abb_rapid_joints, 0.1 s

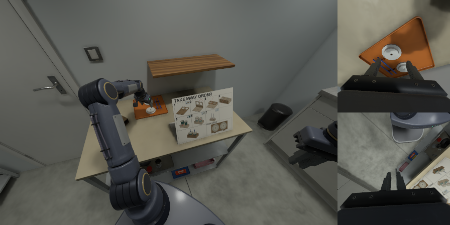R joints -10 -1 6 92 -19 95 16, 356 -234 318, 0 0 -100, 0 100 0, 14. L joints 36 30 7 77 -16 45 -19, 536 516 93, 35 5 -94, -14 99 0, 72. Torso joints 428. Base. Camera 43 41 665, 62 35 -70, 49 -87 0
T_ROB_R: MoveAbsJ [-9.7,-0.9,6.5,91.7,-19.1,94.7,15.7], vmax, fine, tool0;
T_ROB_R: g_MoveTo 14.4;
T_ROB_L: MoveAbsJ [36.3,30.3,6.6,76.7,-15.8,44.5,-18.8], vmax, fine, tool0;
T_ROB_L: g_MoveTo 71.6;
Set_torso [427.8];
Set_base [0.0,0.0,0.0];

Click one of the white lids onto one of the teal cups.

T_ROB_L: MoveAbsJ [35.4,32.3,7.2,73.9,-16.1,46.5,-19.7], vmax, fine, tool0;
